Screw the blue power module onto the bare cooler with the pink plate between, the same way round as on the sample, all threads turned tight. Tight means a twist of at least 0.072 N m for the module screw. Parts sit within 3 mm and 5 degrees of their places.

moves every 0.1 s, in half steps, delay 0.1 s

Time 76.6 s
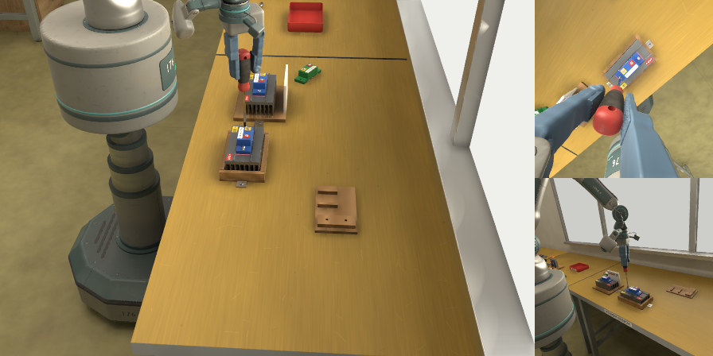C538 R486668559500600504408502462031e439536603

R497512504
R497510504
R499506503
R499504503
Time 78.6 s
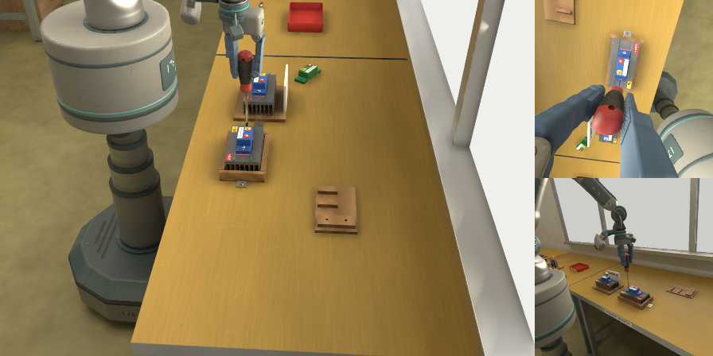C538 R487668560503600503405502532031e438535604

R507498514499606498500
R509498514501606497500
R510498511500602496500
R508498507501584497500
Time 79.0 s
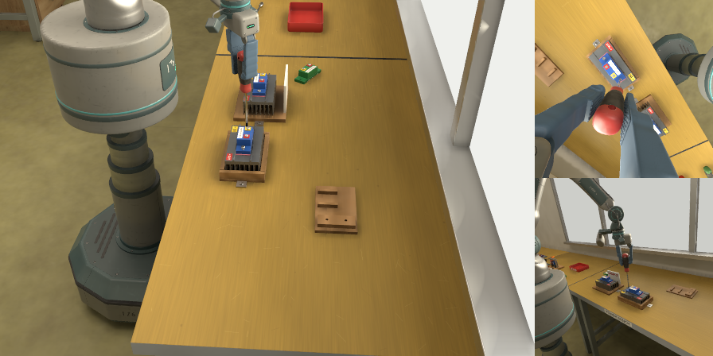C538 R488668563503600500457502590031e438534607

R507496506499560498500
R504486503499532498500
R499476503
hold
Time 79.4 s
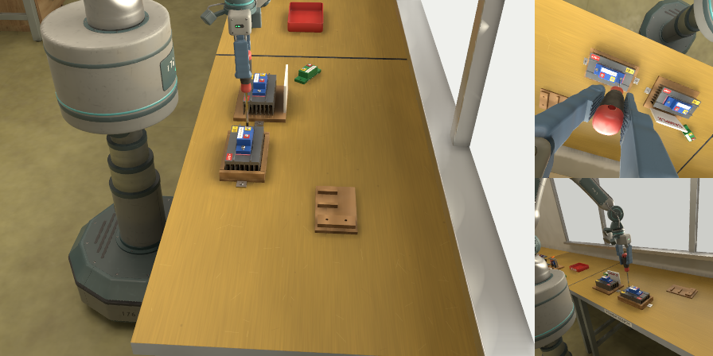C538 R490667564504600498503502600030e438534608

R497492504
R499498503500500500500
hold
R498496501500498500500
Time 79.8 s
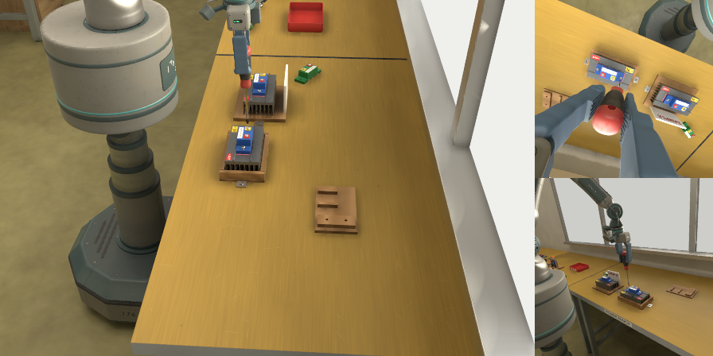C538 R490665564504600498503502600030e436533609

R498496501500486500500
R496496500500468500500
R495494498500446500500
R494494496500428500500
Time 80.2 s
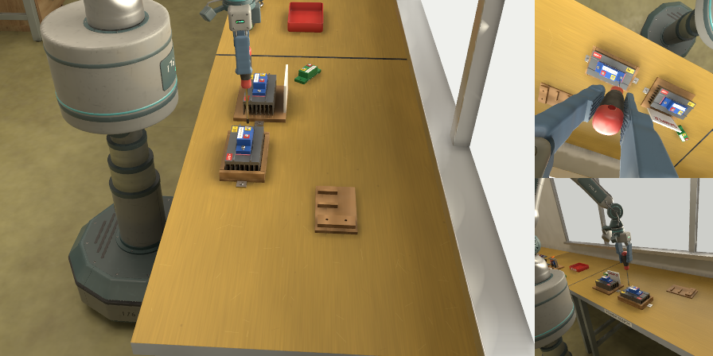C538 R490665564504600499491502600030e436533609

R494494496500414500500
R493494494500406500500
R493492494500404500500
R491494495500404500500
